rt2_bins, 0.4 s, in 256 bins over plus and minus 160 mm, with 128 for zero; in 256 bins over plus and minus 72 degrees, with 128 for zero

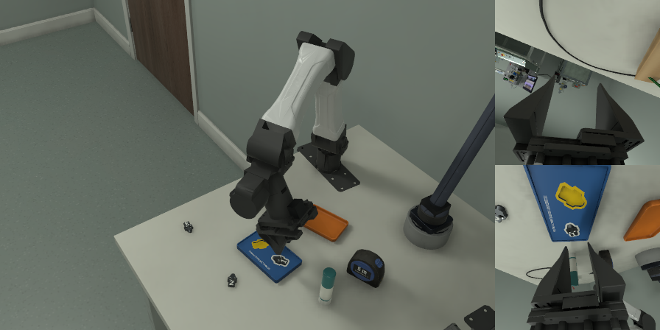R 334 -94 855, -21 42 -89, -89 -45 0, 35. L 287 310 919, 79 -9 -61, -5 98 -21, 75. Camera 726 465 1685, -36 -65 -67, -88 48 0

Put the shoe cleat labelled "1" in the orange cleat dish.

0 135 130 112 127 130 135 136 128 128 128 128 128 128 0
